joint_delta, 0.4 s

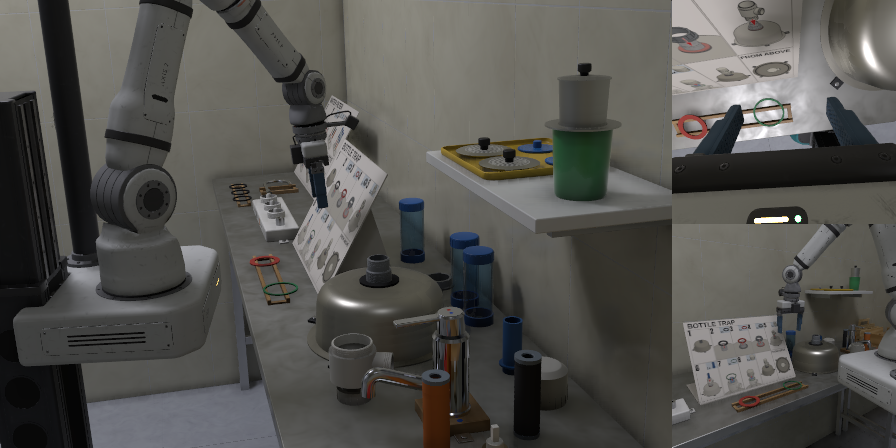R joints -44 14 124 -6 39 42, 371 287 1024, 8 0 -100, 12 -99 1, 86. Torso joints 546. Base. Camera 386 -1383 1450, 1 96 -28, 100 -2 -5

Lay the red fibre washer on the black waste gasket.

R384567451518496592500 B500500500
